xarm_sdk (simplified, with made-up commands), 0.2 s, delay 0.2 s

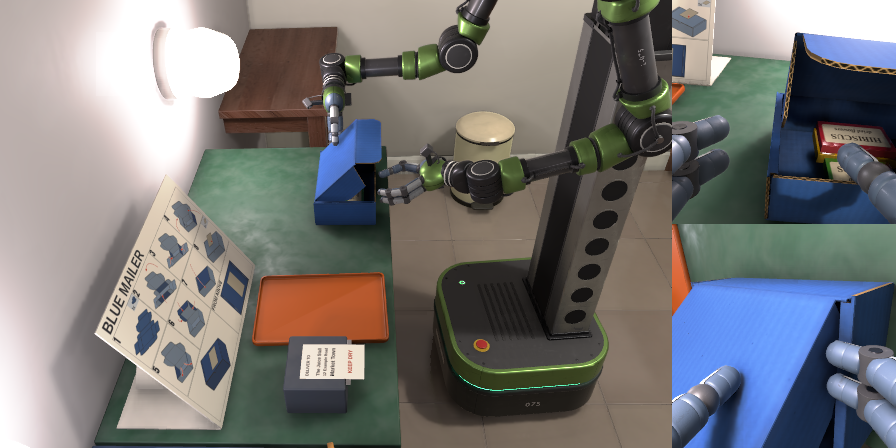R 553 -90 108, 3 70 -71, -4 -71 -70, 54, tips 0 -37 146, 12 35 146, -12 35 146. L 447 125 118, 96 -10 -25, -10 -99 0, 68, tips 0 43 145, 12 -42 146, -12 -42 146. Base. Camera 591 1269 953, -1 -77 -64, -100 6 -5
right.set_servo_cartesian([553.0, -90.2, 108.1, -135.2, 0.1, -3.0])
right.set_gripper_position(365)
right.move_thumb(0.0, -36.6, 145.7)
right.move_index(11.5, 34.6, 146.4)
right.move_middle(-11.5, 34.7, 146.5)
left.set_servo_cartesian([447.0, 124.6, 118.3, 179.5, -75.6, -5.5])
left.set_gripper_position(458)
left.move_thumb(0.0, 42.9, 145.3)
left.move_index(11.5, -42.2, 146.4)
left.move_middle(-11.5, -42.2, 146.3)
base.move(0.0, 0.0, 0.0)

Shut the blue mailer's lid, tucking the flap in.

right.set_servo_cartesian([552.0, -89.2, 101.7, -135.0, 0.1, -2.9])
right.set_gripper_position(455)
right.move_thumb(0.0, -36.2, 145.9)
right.move_index(11.5, 48.1, 147.3)
right.move_middle(-11.5, 47.5, 147.5)
left.set_servo_cartesian([405.1, 68.4, 189.4, 215.2, -49.9, -51.9])
left.set_gripper_position(460)
left.move_thumb(0.0, 42.8, 145.1)
left.move_index(11.5, -42.9, 146.5)
left.move_middle(-11.5, -42.5, 145.9)
base.move(0.0, -0.1, 0.0)
